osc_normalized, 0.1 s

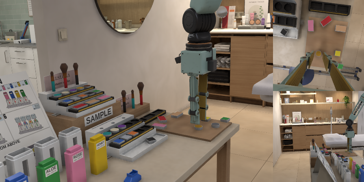R 606 -252 61, 0 1 -100, 0 -100 -1, 42. Camera 93 798 455, 58 -77 -25, -81 -59 -5

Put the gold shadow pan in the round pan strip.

[-0.001, -0.001, -0.028, -0.010, 0.000, -0.001, 0.52]
